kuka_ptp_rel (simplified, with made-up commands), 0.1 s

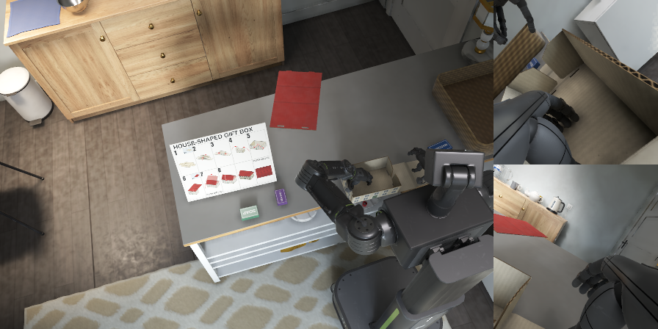R joints -21 40 -20 129 -22 -47 71, 409 -215 869, 42 15 -89, 90 -20 39, 56, tips 12 5 104, 18 74 105, 3 74 105, -10 74 102, -23 74 92. L joints 76 14 -133 76 -33 16 99, 435 -6 755, 1 0 -100, 7 100 0, 60, tips 12 -3 104, 18 -75 105, 3 -77 105, -11 -75 102, -23 -78 91. Torso joints 774. Base. Camera -323 552 2518, 51 -6 -86, -30 -95 -12

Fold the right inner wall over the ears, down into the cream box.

R: PTP_REL {A1 -3.89, A2 -4.55, A3 3.43, A4 -2.24, A5 -7.70, A6 4.74, A7 4.40}
R: GRIP(56.4)
L: PTP_REL {A1 -0.05, A2 -0.01, A3 0.02, A4 -0.06, A5 0.00, A6 0.01, A7 -0.02}
L: GRIP(61.7)
